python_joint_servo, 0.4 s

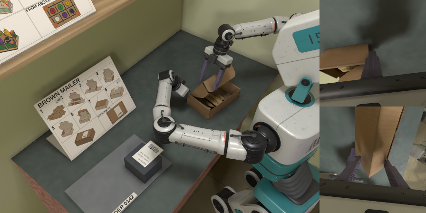R joints 119 11 -108 79 -51 72 -35, 467 49 172, -3 27 -96, -99 -10 0, 73. L joints 85 41 -87 82 -68 64 -50, 550 100 49, 6 -57 -82, 99 10 0, 0. Torso joints 269. Base. Camera -247 830 1130, 56 -39 -74, -58 -82 0
right.servo_j([2.076, 0.184, -1.877, 1.385, -0.891, 1.258, -0.602])
right.gripper.move(0.073)
left.servo_j([1.475, 0.715, -1.525, 1.432, -1.188, 1.115, -0.865])
left.gripper.move(0.000)
torso.move(0.269)
base.move(0.000, 0.000, 0.000)

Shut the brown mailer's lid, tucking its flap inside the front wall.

right.servo_j([2.061, 0.190, -1.890, 1.421, -0.914, 1.224, -0.587])
right.gripper.move(0.072)
left.servo_j([1.475, 0.713, -1.525, 1.429, -1.188, 1.115, -0.867])
